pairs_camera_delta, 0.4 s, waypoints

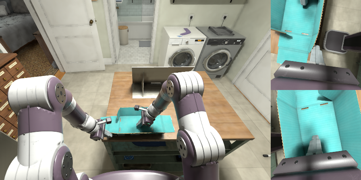R 23 221 763, -46 64 61, -2 -70 72, 0. L -150 260 687, 42 57 70, 3 76 -64, 0. Base. Camera 1566, 0 -72 -69

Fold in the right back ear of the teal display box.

R: position x=+0 y=+7 z=+7 rotation rx=-0.5 ry=+0.1 rz=+0.0 | L: position x=+30 y=-41 z=+43 rotation rx=+3.1 ry=+0.6 rz=-0.3 | base forward=+0 left=+0 turn_left=+0.0
